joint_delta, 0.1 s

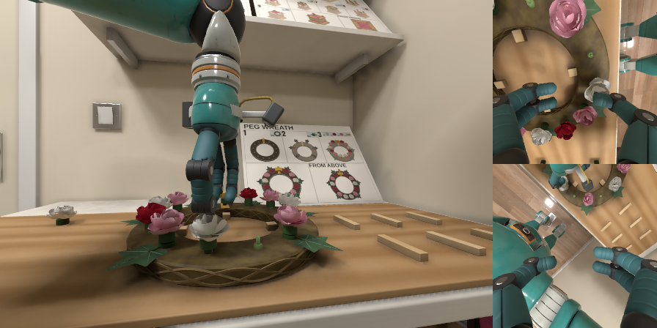R joints 158 74 -75 115 142 -106 129, 299 -143 1169, -1 1 -100, 70 -71 -1, 49, tips 0 -33 130, 12 32 131, -12 32 131. L joints 134 43 -89 106 -70 79 -105, 419 -15 926, 0 0 -100, -97 24 0, 48, tips 0 32 129, 12 -32 132, -12 -32 131. Torso joints 385. Base. Head -9 0. Camera 184 -15 982, 99 -16 0, -16 -99 0

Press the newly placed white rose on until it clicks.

R499500500499499499499501t500500500i500500500m500501500 L493495491502489489504502t500501501i500500500m500500500 B500500500
